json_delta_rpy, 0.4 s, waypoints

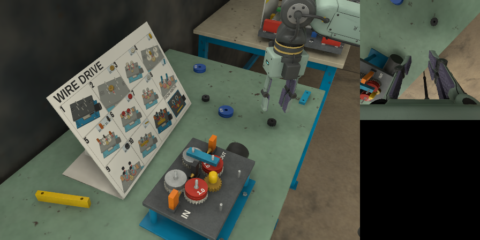R 508 -284 977, 0 1 -100, -81 -59 0, 40. Base. Camera 401 397 1467, 38 -66 -65, -87 -49 0

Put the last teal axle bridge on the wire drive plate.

{"arm": {"position": {"x": -19.9, "y": -134.9, "z": -45.8}, "rotation": {"roll": -0.3, "pitch": 0.0, "yaw": -18.3}}, "base": {"forward": 0.1, "left": -0.3, "turn_left": 0.0}}
